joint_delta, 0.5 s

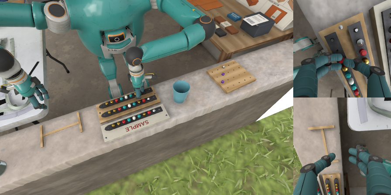R joints 90 118 -62 126 107 -78 -146, 380 -397 123, -1 1 -100, -100 0 1, 33, tips 0 -25 145, 12 24 146, -12 24 147. L joints 111 42 -77 110 -96 86 68, 427 8 27, 0 0 -100, 91 -42 0, 2, tips 0 11 128, 12 -8 129, -12 -8 129. Torso joints 330. Base. Camera 901 -101 679, -55 16 -82, 36 93 -5

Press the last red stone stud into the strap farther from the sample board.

R501501501500501499500501t500499500i500499500m500500500 L502500501502505504502501t500501501i500498502m500498502 B500500500
